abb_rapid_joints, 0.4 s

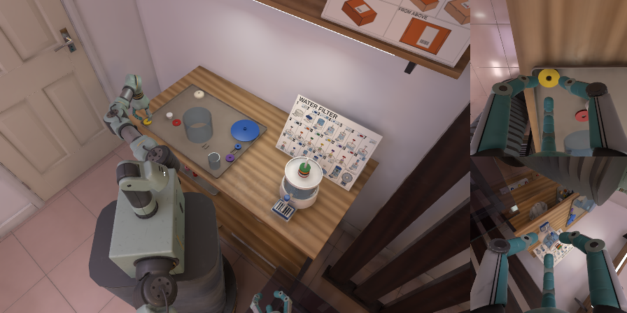R joints 59 78 -41 119 -75 91 103, 354 -249 299, -1 77 -64, -1 64 77, 40, tips 0 -28 147, 24 14 147, -24 14 147. L joints 107 133 -99 54 -133 104 -36, -148 779 54, 0 0 -100, 27 96 0, 38, tips 0 27 147, 24 -14 146, -24 -13 147. Torso joints 343. Base. Camera 254 -421 1268, 4 59 -81, 100 -9 -2
T_ROB_R: MoveAbsJ [59.1,78.1,-41.0,118.8,-75.1,91.4,103.0], vmax, fine, tool0;
T_ROB_R: g_MoveTo 40.2;
T_ROB_R: Set_thumb [0.0,-28.3,146.6];
T_ROB_R: Set_index [24.4,13.7,146.8];
T_ROB_R: Set_middle [-24.1,14.1,146.8];
T_ROB_L: MoveAbsJ [106.7,133.3,-99.2,53.9,-133.3,103.8,-36.0], vmax, fine, tool0;
T_ROB_L: g_MoveTo 38.3;
T_ROB_L: Set_thumb [0.0,26.9,146.8];
T_ROB_L: Set_index [23.6,-13.5,146.4];
T_ROB_L: Set_middle [-23.7,-13.5,146.7];
Set_torso [343.1];
Set_base [0.0,0.0,0.0];

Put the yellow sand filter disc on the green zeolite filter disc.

T_ROB_R: Set_thumb [0.0,-29.0,147.4];
T_ROB_R: Set_index [24.4,13.6,146.8];
T_ROB_R: Set_middle [-24.7,13.7,146.9];
T_ROB_L: MoveAbsJ [110.6,133.0,-102.6,51.6,-133.6,100.7,-35.3], vmax, fine, tool0;
T_ROB_L: g_MoveTo 37.8;
T_ROB_L: Set_thumb [0.0,26.7,146.9];
T_ROB_L: Set_index [24.1,-13.9,146.5];
T_ROB_L: Set_middle [-23.9,-13.7,146.7];
Set_base [0.0,-0.2,0.0];
